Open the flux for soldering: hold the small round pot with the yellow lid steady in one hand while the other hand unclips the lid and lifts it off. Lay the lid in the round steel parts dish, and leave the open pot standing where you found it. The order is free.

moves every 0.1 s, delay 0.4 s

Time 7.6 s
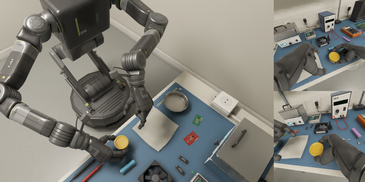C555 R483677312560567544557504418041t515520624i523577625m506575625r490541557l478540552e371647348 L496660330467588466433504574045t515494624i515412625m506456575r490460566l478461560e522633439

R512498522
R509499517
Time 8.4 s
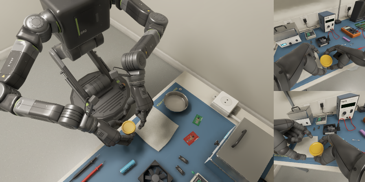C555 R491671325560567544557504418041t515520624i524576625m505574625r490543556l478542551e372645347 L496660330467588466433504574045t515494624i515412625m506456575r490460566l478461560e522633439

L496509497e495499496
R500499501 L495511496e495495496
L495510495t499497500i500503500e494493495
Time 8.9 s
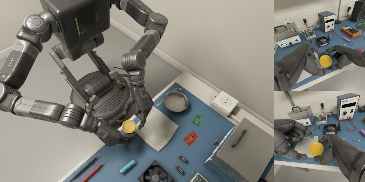C555 R491671325560567544557504418041t515520624i524576625m505574625r490543556l478542551e372645347 L495663329467588466433503574045t515494624i515412625m506456575r490460566l478461560e521633438

L499502500t500496500i500505500e498498498
Lt500496500
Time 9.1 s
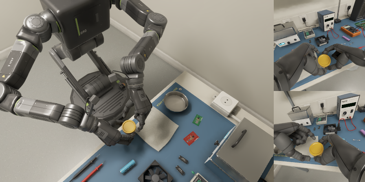C555 R491671325560567544557504418041t515520624i524576625m505574625r490543556l478542551e372645347 L494665328467588466433503574044t515494624i515413625m506456575r490460566l478461560e520632437

Lt501492500i501508500m500500499r500500499l501500499
Lt501479497i502521497m500500497r500500497l501500497
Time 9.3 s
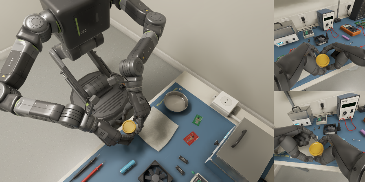C555 R491671325560567544557504418041t515520624i524576625m505574625r490543556l478542551e372645347 L494666327467588466433504574040t515491624i515416625m506456575r490460566l478461560e520631437

Lt503464492i504536491
Lt504458488i505541487m500500497r500500497l501500497
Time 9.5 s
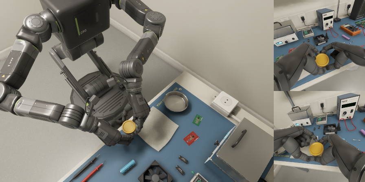C555 R491672325559567544557504418041t515520624i524576625m505574625r490543556l478542551e372645347 L494667327467588466433503574037t515489624i515418625m506456575r490460566l478461560e520631437

Lt505456486i506542485m500500497r500500497l501500497
Li505542485m500500497r500500497
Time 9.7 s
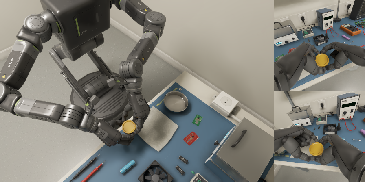C555 R491672325560567544557504418041t515520624i524576625m505574625r490543556l478542551e372645347 L494667327467588466433504574034t514488624i515420625m506456574r490460565l479461559e520631437

Li502543484m500500497r500500497l500500498
Lm500500497r500500497l500500498
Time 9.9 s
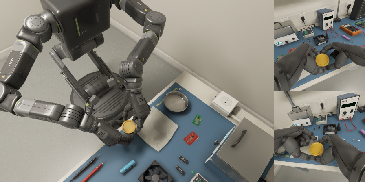C555 R490671325560567544557504418041t515520624i524576625m505574625r490543556l478542551e372645347 L494667327467588466433504574033t514487624i514422625m506456572r490460564l479461557e520631437

hold
L499497501m500500497r500499497l500499498
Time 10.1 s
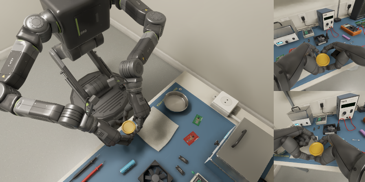C555 R490671324560567544557503418041t515520624i523576625m505574625r490543556l478542551e372645347 L494667327467588466433503574032t515485624i518421626m506456570r490460561l479461555e520631437

L499496501
L499494501m500500497
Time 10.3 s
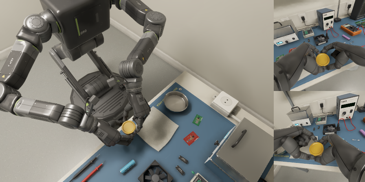C555 R490671324560567544557503418041t515520624i523576625m505574625r490543556l478542551e372645347 L494667327467588466433503574031t514485624i516421625m506456568r490460560l479461554e520630437

R500499502500500500500 L499493501
L500492501m500499498r500499499l500499499
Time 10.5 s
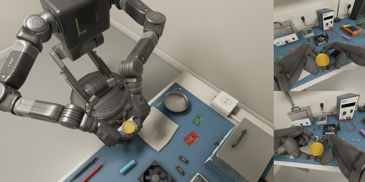C555 R490671324560567544557504418041t515520624i523576625m505574625r490543556l478542551e372645347 L494667327467588466433503574031t514485624i515421625m506456567r490460559l479461553e520630437

L500491501e499491499
L500489501e499489499
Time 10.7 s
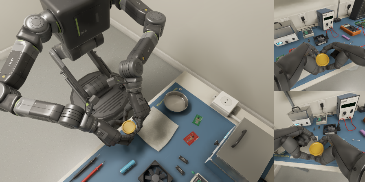C555 R491671324560567544557503418041t515520624i524576625m505574625r490543556l478542551e372645347 L494666327467588466433503574031t514485624i514421625m506456565r490459557l479460552e520630437

L501487503t506457486r499498499l500499499
L508490507
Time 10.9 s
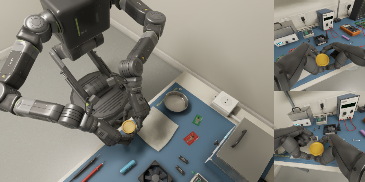C555 R491671324560566544557503418041t516520624i524576625m505574625r490543556l478542551e372645347 L494665327467588466433503574031t514485624i514421625m506456564r490459557l479460552e520630437

L515491512
R499498498 L524492518501501500500
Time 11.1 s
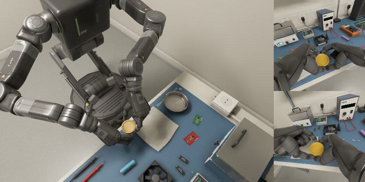C555 R490671325560567544557504418041t516520624i524576625m505574625r490543556l478542551e372645347 L494664326467588466433504574032t514485624i515421625m506455563r490459557l478459551e520627437

R496498495 L531494523502502499500
R494498492 L537496526502502498500e524497524
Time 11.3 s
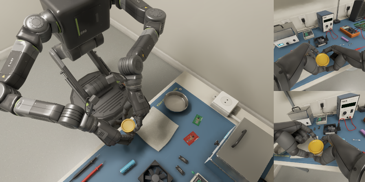C555 R490671325560567544557504418041t516520624i524576625m505574625r490543556l478542551e372645347 L495661327467588466433504574032t515485624i515421625m506455563r490457556l478458551e521626438

R493499491 L540498529502502498500
R493500489 L542498531503502498500
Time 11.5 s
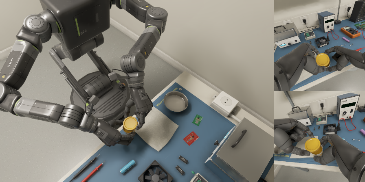C555 R490671324560567544557504418041t516520624i524576625m505574625r490543556l478542551e372645347 L498660330467588466433504574032t515485624i515421625m506455563r490457556l478458550e525626441

R492501488 L544500532504502498500
R492500488 L543502531503503498500e519500528
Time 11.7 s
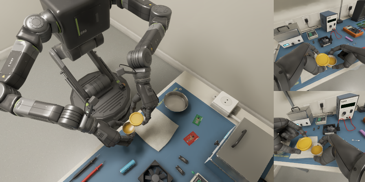C555 R489671323560567544557504418041t516520624i524576625m505574625r490543556l478542551e372645347 L505659335468589468434503575032t515485624i515421625m506455563r490457556l478458550e531625446

R492501488 L543505531503503497500e517500528
R493502490 L540507529503502497500e514503526
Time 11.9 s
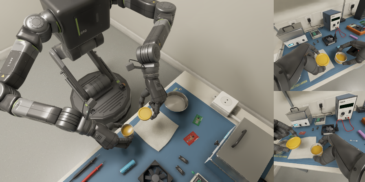C555 R488671320560567544557504418041t516520624i524576625m505574625r490543556l478542551e371645347 L514659341469590470435503576032t515485624i515421625m506455563r490457556l478458550e536625453

R495504492 L537512527503502498500e512506522
R496504494 L529515521503502498500
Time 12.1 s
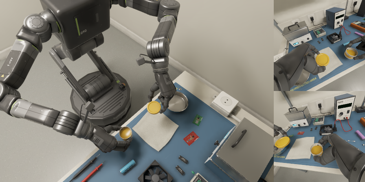C555 R486672317560567544557504418041t516520624i524576625m505574625r490543556l478542551e371645347 L526660349470592474437502578032t515485624i515421625m506455563r490457556l478458550e541625460

R497504496 L522517516503502498500
R498503498 L512515510
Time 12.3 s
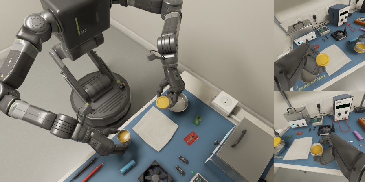C555 R484673314560567544557504418041t516520624i524576625m505574625r490543556l478542551e371645347 L535661356472593476438502579032t515485624i515421625m506455563r490457556l478458550e544626466

R499502500 L506512506
L501507502
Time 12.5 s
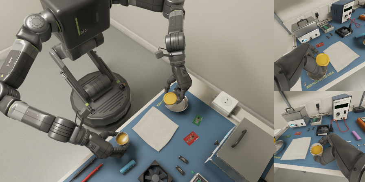C555 R484674313560567544557504418041t516520624i524576625m505574625r490543556l478542551e371646347 L541664360472594478439501579032t515485624i515421625m506455563r490457556l478458550e546627470

hold
hold
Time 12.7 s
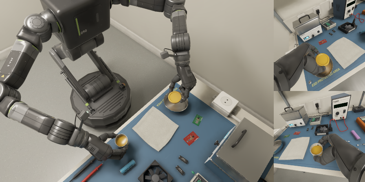C555 R483675312560567544557504418041t516520624i524576625m505574625r490543556l478542551e371646348 L545669363473594480440500580032t515485624i515421625m506455563r490457556l478458550e547629472

L500498502
R500499502 L500499502
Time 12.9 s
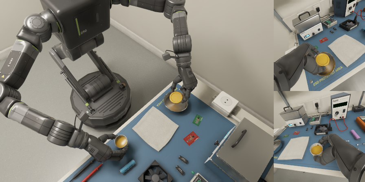C555 R483676312560567544557504418041t516520624i524576625m505574625r490543556l478542551e371647348 L546671363473594480440500580032t515485624i515421625m506455563r490457556l478458550e547630472

R500502502 L500503501
R500505501 L499509501
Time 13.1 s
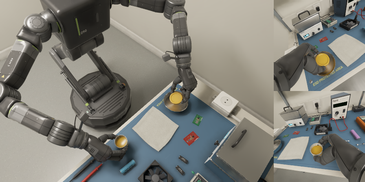C555 R483676312560567544557504418041t516520624i524576625m505574625r490543556l478542551e371647348 L545671363473594480440500580032t515485624i515421625m506455563r490457556l478458550e547630472

R500507501 L499513501
R500507501 L499515501
R500507502 L500513501
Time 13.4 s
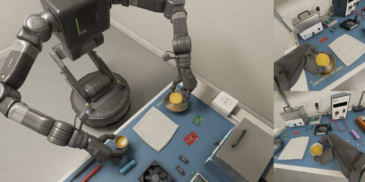C555 R483676312560567544557504418041t516520624i524576625m505574625r490543556l478542551e371647348 L546671363474594480440500580032t515485624i515421625m506455563r490457556l478458550e547631472

R500506502 L500511502t503457485
R500504501 L500508502
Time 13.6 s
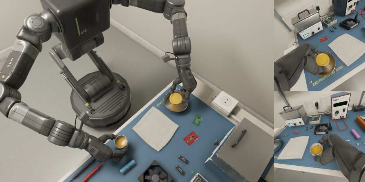C555 R483678312560567544557504418041t516520624i524576625m505574625r490543556l478542551e371647348 L545673363474594480440500580032t515485624i515421625m506455563r490457556l478458550e547632472

R500502501 L500505501
L500502501
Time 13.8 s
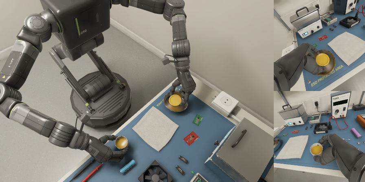C555 R483679312560567544557504418041t516520624i524576625m505574625r490543556l478542551e371648348 L545677363473594480440500580032t515485624i515421625m506455563r490457556l478458550e547634472

Rt503540484i497477494m501483494
hold
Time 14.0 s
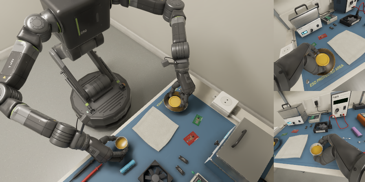C555 R483681312560567544557504418041t516520624i524576625m505574625r490543556l478542551e371649348 L545679363473594480440500580032t515485624i515421625m506455563r490457556l478458550e547635472

hold
Rt502521495i499488498m500491498 Lt502478496i503523496
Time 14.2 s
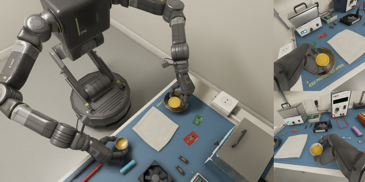C555 R483682312560567544557504418041t516520624i524576625m505574625r490543556l478542551e371649348 L545680363473594480440500580032t514485624i515421625m506455563r490457556l478458550e547635472

Rt501500500i501500500m499500500 Lt500501500i500501500
Rt501499500i500501500m499501500 Li500499500
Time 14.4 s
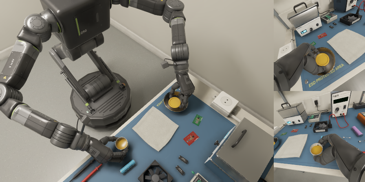C555 R483682312560567544557504418041t515520624i523576625m506574625r490543556l478542551e371649348 L545680363473594480440500580032t514485624i515421625m506455563r490457556l478458550e547635472

Rt500499500i500502500m499501500 Lt500501500i499498500
Rt500499500i500502500m500502500 Lt500501500i500498500
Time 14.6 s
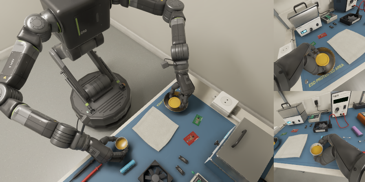C555 R483682312560567544557504418041t515520624i523576625m506574625r490543556l478542551e371649348 L545680363473594480440500580032t514485624i515421625m506455563r490457556l478458550e547635472

Rt500498500i500502500m500503500 Lt500501500i500498500
Rt500491500i500508500m500509500r500498504l500499503 Lt501508500i500492500m500501504r500501504l500502503
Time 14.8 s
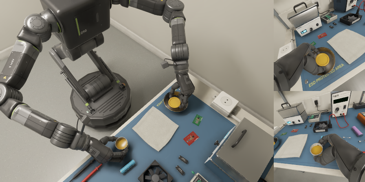C555 R483682312560567544557504418044t515518624i524577625m506576625r490543556l478542551e371649348 L545681363473594480440500580035t514488624i515420626m506455563r490457556l478458550e547635472

Rt500491500m501508500r500499504 Lt501505500i500494500m500502507l500501503
Rt500494500i500504500m501505500r500498507l501498506 Lt501503500i500497500m500502508r500502507l501502506
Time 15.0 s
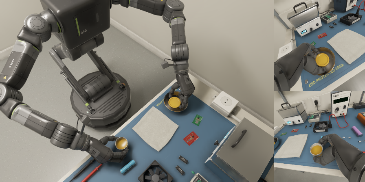C555 R483682312560567544557504418046t515517624i524579625m505576625r490543556l478542551e371649348 L545680363473594480440500580037t514488624i515418626m506455563r490457556l478458550e547635472

Ri500499500l501499503 Lt501500500i501502500m500500506l501501503
Rr500500504 Lm500499504r500500503
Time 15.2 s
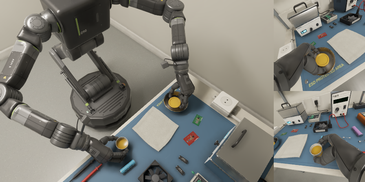C555 R483682312560567544557504418048t515516624i524580625m505578625r490543556l478542551e371649348 L545680363473594480440500580038t514489624i515417626m506455563r490457556l478458550e547635472

Rt500501500i500499500r500500502l500500502 Lt500499500i500502500m500499503r500500502l500500502
Rr500500502 Lr500500502
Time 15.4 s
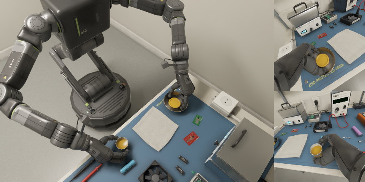C555 R483682312560567544557504418062t515509624i524586626m506585625r490541560l478540554e371649348 L545680363473594480440500580043t514493624i515412626m506457569r490458560l478460554e547635472

Rr500500502
R498496500t500498500i500502500m500502500r500500502l501500502 L500496501t500502500i500498500r500500502l501500502
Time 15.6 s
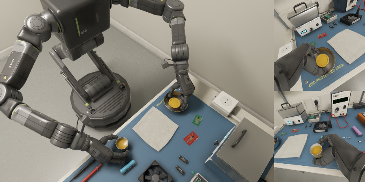C555 R483682312560567544557504418061t515508624i524584626m506585625r490541563l478540556e371649348 L545680363473594480440500580042t515492624i515414626m506457572r490459563l478460556e547635472

R495492498 L500491502r500501501
R491485496t500496500i500504500m500504500 L499483502t500504500i500496500
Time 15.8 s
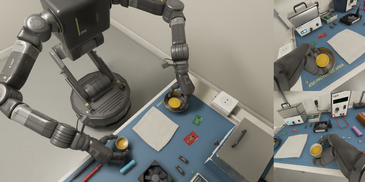C555 R483682312560567544557504418061t515509624i524584626m506585625r490541564l478540558e371649348 L545680363473594480440500580042t515492624i515414626m506456574r490459564l478460558e547635472

R487479494 L499475502e501485499
R482473494t500495500i500505500m500504500 L497468504t500505500i500496500
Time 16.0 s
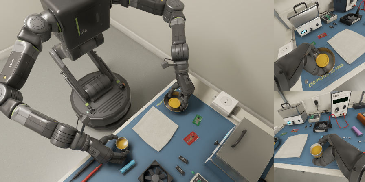C555 R483681311560567544557504418061t515509624i524584626m506585625r490541565l478539558e371649348 L545680363473594480440500580042t515492624i515414626m506456574r490459565l478460558e547635472

R479467495m500503500 L495462507
R479466497t500495500i500505500m500505500 L493461509t500505500i500496500
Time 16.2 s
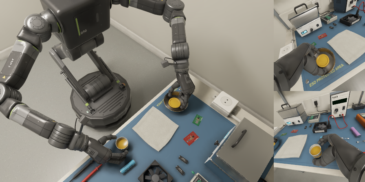C555 R480678310560567544557504418066t515506624i524587626m506587625r490541566l479539559e369648348 L545676363473594480440500580046t515495624i515411626m506456574r490460566l479461559e547634472

R481469499i500503500 L492464510
R485474501t500496500i500504500m500504500 L491472510t500504500i500496500
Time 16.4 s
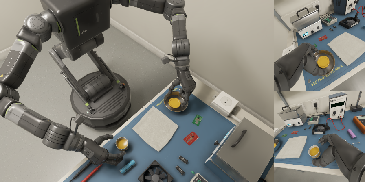C555 R477674309560567544557504418069t515505624i524589626m506589625r490541566l479539559e367645348 L545671363474594480440500580048t515496624i515410626m506456574r490460566l479461559e547630473

R489480502m500503500e492489501 L492479509
R494487503 L495487506
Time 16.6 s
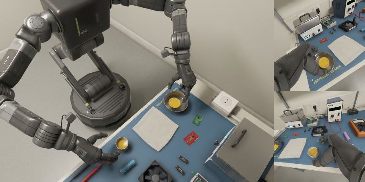C555 R472665308560567544557503418076t515501624i524592626m506592625r490541566l479539559e364642349 L543661366474594480440500580053t515500624i515407626m506456574r490460566l479461559e548626474

R497494502
hold
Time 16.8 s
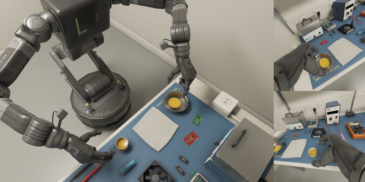C555 R469660308560567544557503418081t515499624i524594626m506594625r490541566l479539559e361640349 L541655367474594480440500580056t515502624i515405626m506456574r490460566l479461559e548624475

hold
L500498502
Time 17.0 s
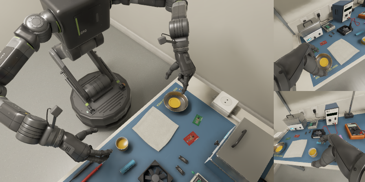C555 R468658308560567544557503418082t515498624i524595626m507595625r490541566l479539559e360638349 L540653368474594480440500580058t515503624i515404626m506456574r490460566l479461559e548622476

L500498502
hold
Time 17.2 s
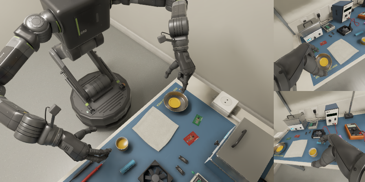C555 R467658308560567544557504418083t515498624i524595626m507596625r490541566l479539559e359638350 L540653368474594480440500580058t515503624i515404626m506456574r490460566l479461559e548622476

hold
hold
hold
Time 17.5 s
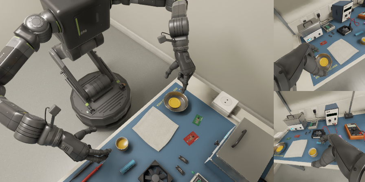C555 R467658308560567544557504418083t515498624i524595626m507596625r490541566l479539559e359638350 L540653368473594480440500580058t515503624i515404626m506456574r490460566l479461559e548622476

L500498502
hold
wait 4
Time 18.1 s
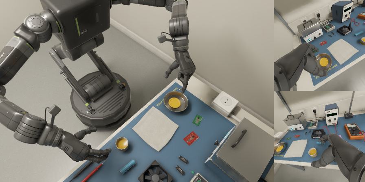C555 R467658308560567544557504418083t515498624i524595626m507596625r490541566l479539559e359638350 L540653368473594480440500580058t515503624i515404626m506456574r490460566l479461559e548622476

hold
hold
